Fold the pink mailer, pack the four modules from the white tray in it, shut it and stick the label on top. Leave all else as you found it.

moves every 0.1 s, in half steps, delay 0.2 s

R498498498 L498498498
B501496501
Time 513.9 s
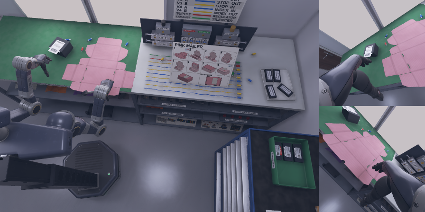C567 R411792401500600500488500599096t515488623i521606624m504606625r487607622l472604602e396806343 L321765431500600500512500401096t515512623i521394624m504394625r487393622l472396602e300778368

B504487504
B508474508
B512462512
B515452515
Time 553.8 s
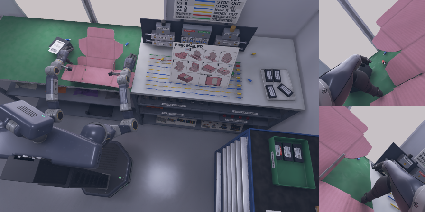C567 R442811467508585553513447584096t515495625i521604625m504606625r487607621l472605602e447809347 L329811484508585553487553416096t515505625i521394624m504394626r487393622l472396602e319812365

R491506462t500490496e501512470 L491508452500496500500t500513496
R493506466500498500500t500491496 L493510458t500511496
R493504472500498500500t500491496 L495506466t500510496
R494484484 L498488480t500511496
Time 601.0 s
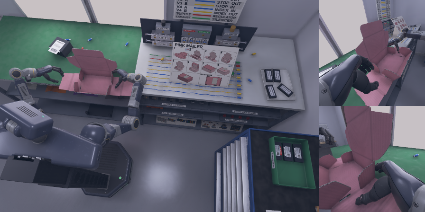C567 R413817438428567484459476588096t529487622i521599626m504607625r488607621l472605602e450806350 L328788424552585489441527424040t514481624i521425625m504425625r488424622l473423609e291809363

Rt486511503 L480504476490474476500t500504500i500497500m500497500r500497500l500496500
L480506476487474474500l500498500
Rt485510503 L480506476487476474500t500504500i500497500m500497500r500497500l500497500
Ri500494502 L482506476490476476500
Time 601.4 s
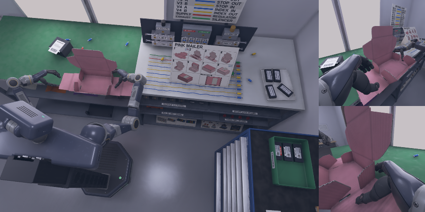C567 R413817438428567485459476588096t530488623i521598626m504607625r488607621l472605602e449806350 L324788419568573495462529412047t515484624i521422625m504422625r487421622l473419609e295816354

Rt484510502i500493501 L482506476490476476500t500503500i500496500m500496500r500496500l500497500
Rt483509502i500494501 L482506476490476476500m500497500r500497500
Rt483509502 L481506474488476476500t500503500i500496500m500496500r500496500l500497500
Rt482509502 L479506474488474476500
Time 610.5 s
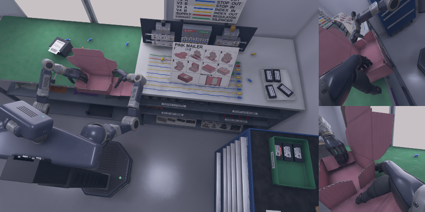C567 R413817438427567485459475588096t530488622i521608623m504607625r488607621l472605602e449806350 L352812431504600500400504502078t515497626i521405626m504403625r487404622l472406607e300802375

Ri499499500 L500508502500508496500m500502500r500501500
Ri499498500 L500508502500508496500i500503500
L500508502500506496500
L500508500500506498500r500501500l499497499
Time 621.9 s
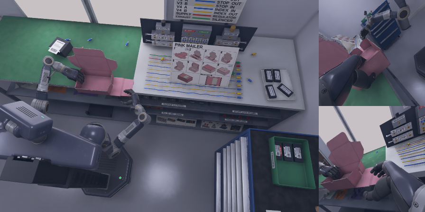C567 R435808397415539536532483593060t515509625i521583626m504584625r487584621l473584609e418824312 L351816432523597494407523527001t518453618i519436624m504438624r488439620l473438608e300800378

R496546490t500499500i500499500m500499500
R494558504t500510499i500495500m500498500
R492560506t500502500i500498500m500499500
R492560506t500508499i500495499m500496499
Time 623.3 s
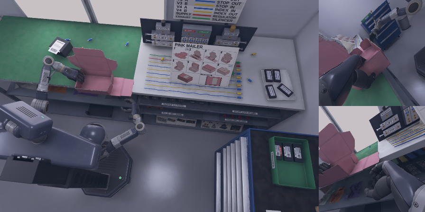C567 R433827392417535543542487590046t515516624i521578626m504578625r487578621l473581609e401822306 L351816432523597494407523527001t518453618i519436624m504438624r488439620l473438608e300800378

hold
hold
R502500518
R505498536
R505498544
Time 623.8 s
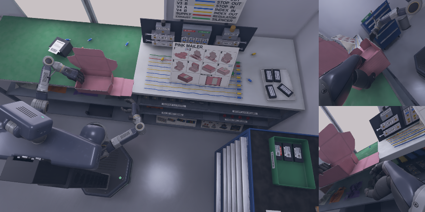C567 R433827392417535543542487590046t515516624i521578626m504578625r487578621l473581609e401822306 L351816432523597494407523527001t518453618i519436624m504438624r488439620l473438608e300800378

R505496540
R503478526500502500500
R500460512500500498500
R496454508502492490500
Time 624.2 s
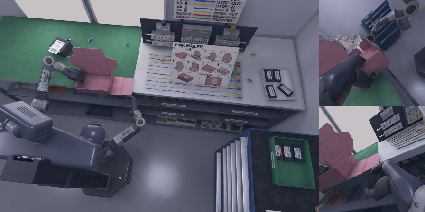C567 R434826400417535543541487590046t515516624i521577626m504578625r487578621l473581609e407823307 L351816432523597494407523527001t518453618i519435624m504438624r488439620l473438608e300800378

R494454510504484480500
R494456512504478476500i501501500
R494456514505476474500
R490462514507474474500
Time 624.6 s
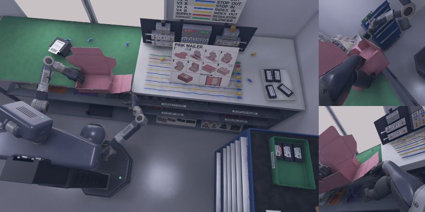C567 R433817402418541539535483592046t515516624i521577626m504578625r487578621l473581609e413824309 L351816432523597494407524527001t518453618i519435624m504438624r488439620l473438608e300800378

R486468512510474476500
R484472512512474478500e554494521
R484472514512474478500
R484474514512474478500
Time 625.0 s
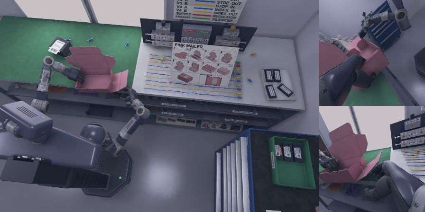C567 R432809405421555526513474596046t515516624i521577625m504578625r487578621l473581609e425824315 L351816432523597494407524527001t519453618i519435624m504438624r488439620l473438608e300800378

R480476514514474480500
R478478514516474482500
R476482516518474482500
R476484516520474484500i500502500
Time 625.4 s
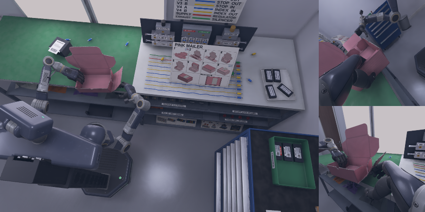C567 R428804408427566517490465593046t515516624i521577625m504578625r487578621l473581609e436821320 L351816432523597494407524527001t519453618i519435624m504438624r488440620l473438608e300800378

R476484516520474484500
R474486517520476484500i500503500
R470488519522476486500
R468490519522474488500
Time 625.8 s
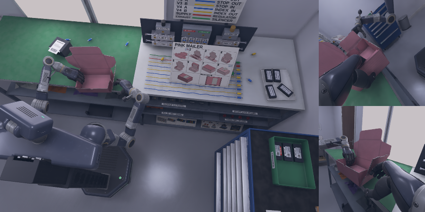C567 R424800411433573513467455583046t515516624i521576625m504578625r487578621l473581609e443818326 L351816432523597494407524527001t519452618i519435624m504438624r488440620l473438608e300800378

R468492519524474488500i500503500
R468494519524476488500i500503500
R466496519522476490500
R468500519520474488500
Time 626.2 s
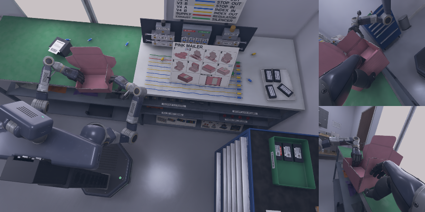C567 R417798415439578513447447566046t515516624i521577625m504578625r487578621l473581609e447815332 L351816432523597494407524527001t519452618i519435624m504438624r488440620l473438608e300800378

R470506519518472484500i501508501
R470508519516472484500i501510501
R472508517514472482500i501509501
R478508514510476476500e521466540
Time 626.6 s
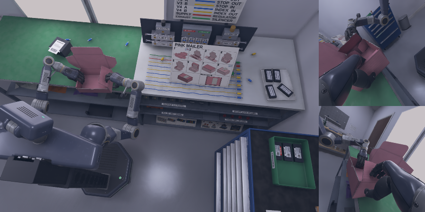C567 R412798419444582514430445546045t515516624i521574624m504578625r487578621l473581609e450811339 L351816432523597494407524527001t519453618i519435624m504438624r488440620l473438608e300800378

R480510514503480470500
R482510512499482468500
R482510512499482468500i500497500
R486516510497484468500i499495500m500502501
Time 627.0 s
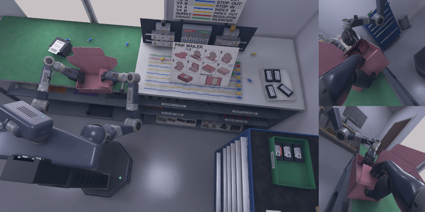C567 R408799422457589511415455528048t515516624i522583625m504576625r487578621l473581609e454804348 L351816432522597494406523527001t519453618i519435624m504438624r488440620l473438608e300800378

R488522508495486468500m500503501
R494528506495488468500
R502534506495490470500t500501500i500498500m500500501r500499500l500498500
R514538504496490480500t500507500i500497500m500498500
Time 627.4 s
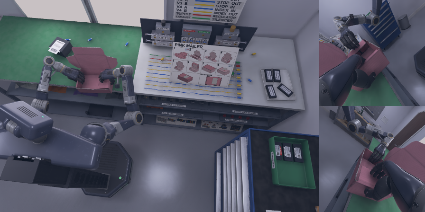C567 R405803424478597504404478517047t515516624i521579625m504577625r487578621l473581609e455797357 L351816432522597494406523527001t519453618i519435624m504438624r488440620l473438608e300800378

R522540502498488490500r500495500l500494500
R518532500500492498500t500506499
R508522500500496502500t500505499i500496500m500496500r500494500l500494500
R502518502m500496500r500499500
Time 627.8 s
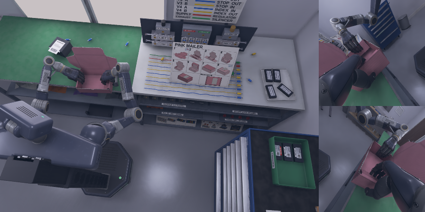C567 R408810425493600501401493509041t515521624i521577625m504577625r487577621l473578609e455794360 L351816432522597494406523527001t519452618i519435624m504438624r488440620l473438608e300800378

R502516502500498502500t500503500i500496500m500496500
Rt500504499i500496499m500496499r500499500l500498500
Rt500506499i500495499r500499500l500497500
R500502500t500506499i500494499m500496500
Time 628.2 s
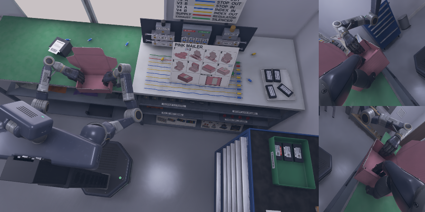C567 R409814425491600501401491506033t515525623i521574625m504574625r487574621l473572609e455795359 L351816432522597494406523527001t519452618i519435624m504438624r488440620l473438608e300800378

Rt500506499m500496500r500499500
Rt500506499i500494499m500496500l500498500
R502500500500500502500t501506499i500494499m500495499r500499500l499498500
R504500500500500512500t501507498i500493499m500495499r500499500l499497500
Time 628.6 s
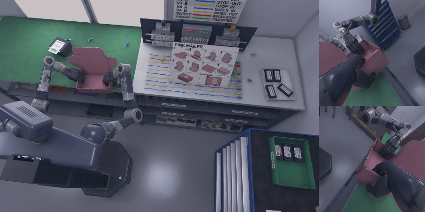C567 R409815425491600501401491506024t516532622i521570625m504571625r487573621l473570609e455795359 L351816432522597494406523527001t519452618i519435624m504438624r488440620l473438608e300800378

R504502500500500522500t501508498i500492499m500495499r500499500
R506502500503500526500t501509498m500494499r500499500l500498500
R506500500503502526500t501510497i500491498r500498500
R502500500500502516500t501511496i500490497m500493498
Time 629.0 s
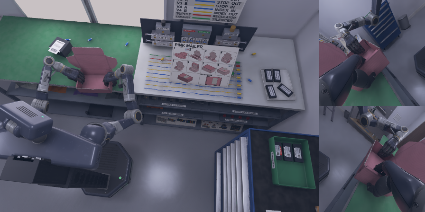C567 R409815425483599501402483506019t516534622i521568625m504569625r488571621l472567609e454797357 L351816432522597494406523527001t519452618i519435624m504438624r488440620l473438608e300800378

R500500500500500506500t501512496i499489497m500493498r500498500l501497499
Rt501513496r500498500l501496499
Rt501514495m500494498r500498500
Rt501515495i500491497r500498500l500498500
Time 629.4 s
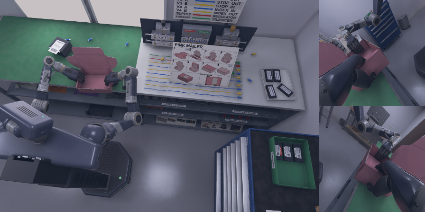C567 R410815425471596502404471506015t516536622i521565625m504566625r488569621l472568609e454799355 L351816432522597494406523527001t519452618i519435624m504438624r488440620l473438608e300800378

Rt502516494i500490497m500494498r500498500
Rt501513496i500493498m500496499
R496500502500500494500t500504499i500498500m500499500r500501500l500499500e508492504
R494500502500500484500t500499500i500502500m500502500r500502500l500501500
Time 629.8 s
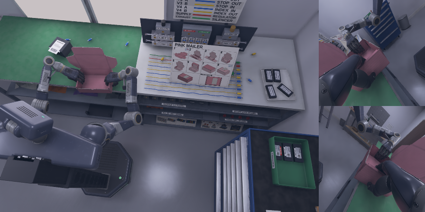C567 R410815425471596502404471506012t516537622i521563624m504564625r488567621l472567609e454799355 L351816432522597494407523527001t519452618i519435624m504438624r488440620l473438608e300800378

R492500500499500474500t500499500r500501500
R492500500497500470500
R496500500498502480500r500499500
R498500500500502492500
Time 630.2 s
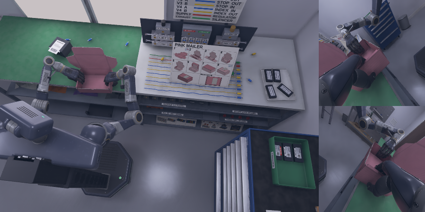C567 R410815425482598502402482506016t516535622i521565625m504566625r488568621l472567609e455797357 L351816432522597494406523527001t519452618i519435624m504438624r488440620l473438608e300800378

Rt500502499
Rt500500501r500497500l500497500
Rt501515496i500492498m500495499r500496500
Rt503528488i500485495m500491497
